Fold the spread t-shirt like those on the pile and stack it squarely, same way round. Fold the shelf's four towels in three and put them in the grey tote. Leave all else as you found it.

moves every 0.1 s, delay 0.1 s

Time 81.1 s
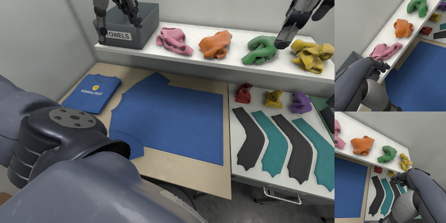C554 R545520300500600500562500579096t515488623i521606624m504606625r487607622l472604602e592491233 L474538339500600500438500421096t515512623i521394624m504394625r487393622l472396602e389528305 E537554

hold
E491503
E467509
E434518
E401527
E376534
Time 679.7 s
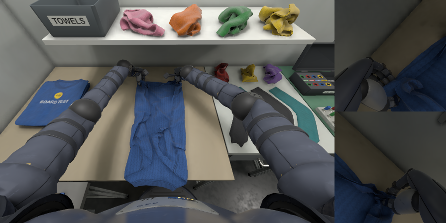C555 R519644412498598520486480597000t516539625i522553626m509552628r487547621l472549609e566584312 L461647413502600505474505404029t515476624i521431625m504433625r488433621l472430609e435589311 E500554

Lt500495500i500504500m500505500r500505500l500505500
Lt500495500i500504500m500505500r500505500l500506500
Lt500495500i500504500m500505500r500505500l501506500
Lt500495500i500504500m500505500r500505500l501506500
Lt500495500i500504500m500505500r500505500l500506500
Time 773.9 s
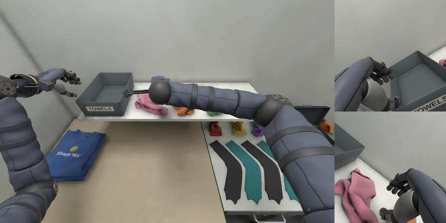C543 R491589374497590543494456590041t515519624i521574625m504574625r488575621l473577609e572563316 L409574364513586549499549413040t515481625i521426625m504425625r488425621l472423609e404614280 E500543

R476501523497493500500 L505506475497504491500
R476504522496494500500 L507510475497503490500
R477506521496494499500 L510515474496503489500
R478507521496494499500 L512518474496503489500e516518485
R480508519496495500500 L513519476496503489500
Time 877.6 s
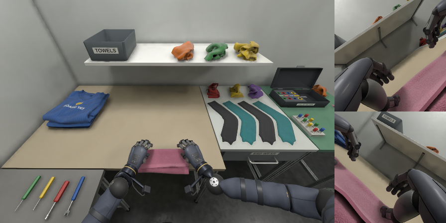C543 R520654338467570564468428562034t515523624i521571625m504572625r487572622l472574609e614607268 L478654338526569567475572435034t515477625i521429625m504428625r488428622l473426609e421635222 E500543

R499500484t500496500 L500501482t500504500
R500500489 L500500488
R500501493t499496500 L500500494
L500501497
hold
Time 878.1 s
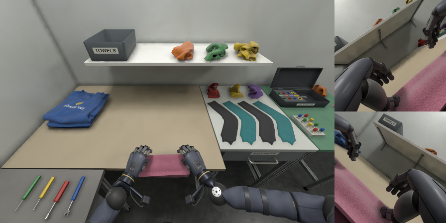C543 R520654331467570564468428562035t515522624i521571625m504572625r487572622l472574609e616607264 L478654331526569567475572435034t515478624i521429625m504428625r488428622l473426609e422633213 E500543

Rt500497501 Lt501503500
hold
hold
hold
Lt500503501
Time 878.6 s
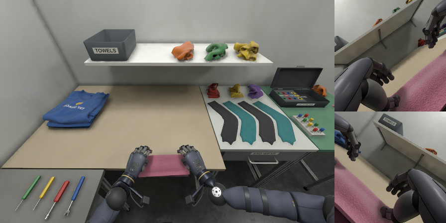C543 R520654331467570564468429562035t515522624i521571625m504572625r487572622l472574609e616607264 L478654331526569567475572435034t515478624i521429625m504428625r488428622l473426609e422633213 E500543

hold
hold
hold
L500496501
L500492500
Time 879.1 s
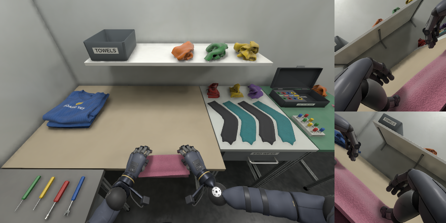C543 R520654331467570564468429562035t515522625i521571625m504572625r487572622l472574609e616607264 L478654331526569567475572435034t515478624i521429625m504428625r488428622l473426609e422633213 E500543

L500487498
L500484497t501500500
L500489498t500498500
Rt499498500
L501500500
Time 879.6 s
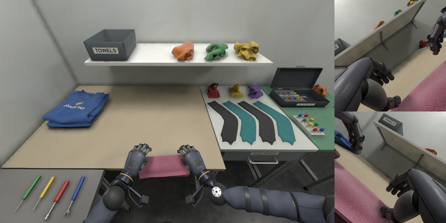C543 R520654331467570564468429562035t515522625i521571625m504572625r487572622l472574609e616607264 L478648330526569567475572435036t515479625i521429625m504428625r488428622l473426609e419632213 E500543

hold
hold
hold
hold
L500499498501500500500t500505500i500494500m500495500r500495500l500495500
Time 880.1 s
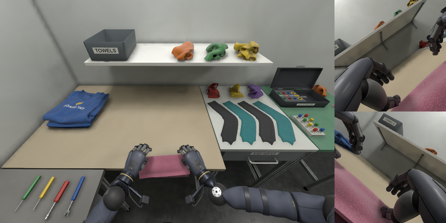C543 R520654331467570564468429562034t515522624i521571625m504572625r487572622l472574609e616607264 L478648330526569567475572435035t515478625i521429625m504428625r488428622l473426609e419632213 E500543

L502497494502500500500t500513500i500486500m500486500r500487500l500486500
L504496489503501499500t500521500i500478500m500479500r500484501l500480498
Rt500497500 L505495486505501498500t500526499i500475500m500475500r500475500l500478494
L505495483506501498500t500521499i500480499m500479500l500485494
L506496481506502497500r500487499
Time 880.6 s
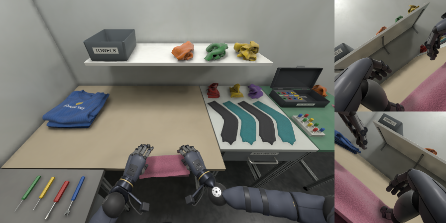C543 R520654331467570564468429562035t515522624i521571625m504572625r487572622l472574609e616607264 L480646325528565571476576440084t515502625i521402626m504404626r487406623l473403606e423631207 E500543

L507497481507502497500t500505499r500493499l499495497
L508499482507501497500m500499500
L508501482507501497500
L509502481506501497500e531490479
L509503481506500497500e531490481
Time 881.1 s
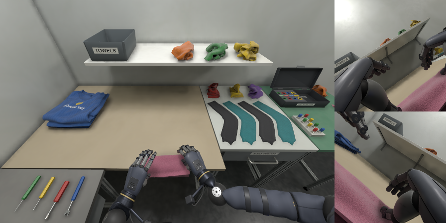C543 R520654331467570564468429562035t515522624i521571625m504572625r487572622l472574609e616607264 L484644315533553578479585451096t515510623i521396625m504396625r487395621l473400605e435627194 E500543

L509504482507500497500e526490485
L508505483507501497500e520492489
Rt499498501 L508505484507501497500e513494492
L507506485506501497500e505496495
L506507486506501497500e500498498
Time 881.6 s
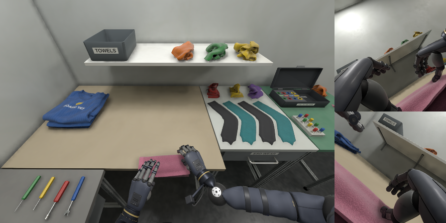C543 R520654331467570564468429562035t515522624i521571625m504572625r487572622l472574609e616608264 L488646305536541584483591463096t515510623i521396625m504396626r487395621l473400605e448623186 E500543

L505512487506501497500e497501501
L504517488506500498500e496504504
L503520491506500498500e495507508
L502522494505500498500e493509512
Rt500497500 L501521497503500498500e490509514
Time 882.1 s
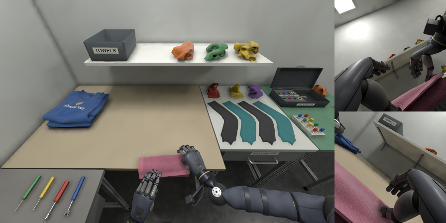C543 R520654331467570564468429562034t515523625i521571625m504572625r487572622l472574609e616607264 L491654299538530588487596473096t515510623i521396625m504396626r487395621l473400605e447623187 E500543

L500518499502500499500e489508512
L500513500e492506509
L500509500e494504506
hold
L500501500
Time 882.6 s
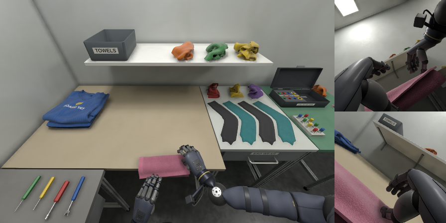C543 R520654331467570564468429562035t515522624i521571625m504572625r487572622l472574609e616607264 L491661298538527588489596476096t515510623i521396625m504396626r487395621l473400605e443627192 E500543

hold
hold
L501501503
L502503506e496504508
L504504510e492507513
L505505513e492508516
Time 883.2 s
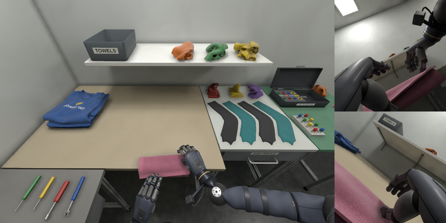C543 R520654331467570564468429562035t515522624i521571625m504572625r487572622l472574609e616608264 L491662300538527588489596476096t515510623i521396625m504396626r487395621l473400605e442628194 E500543

L506504516e495509518
L507503518
L507502519
L508501519
L508500520
